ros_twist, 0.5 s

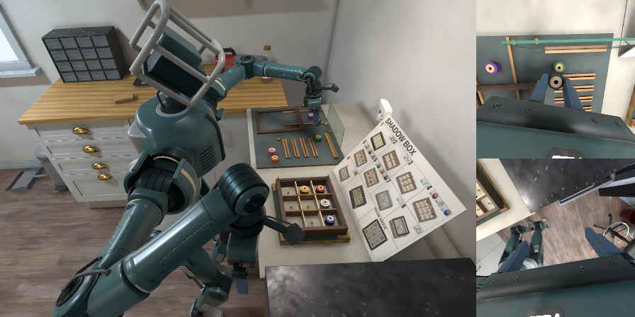R 299 -380 309, 0 1 -100, 0 -100 -1, 110. L 483 414 116, 21 -2 -98, -6 -100 0, 29. Base. Camera 355 -660 834, -16 73 -67, 98 17 -5

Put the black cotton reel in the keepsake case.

right_twist: {linear: {x: 0.000, y: 0.000, z: 0.000}, angular: {x: 0.00, y: 0.00, z: 0.00}}
right_gripper: {position: 0.110}
left_twist: {linear: {x: -0.045, y: -0.223, z: 0.001}, angular: {x: 0.02, y: -0.01, z: 0.14}}
left_gripper: {position: 0.000}
cmd_vel: {linear: {x: 0.000, y: 0.000}, angular: {z: 0.000}}
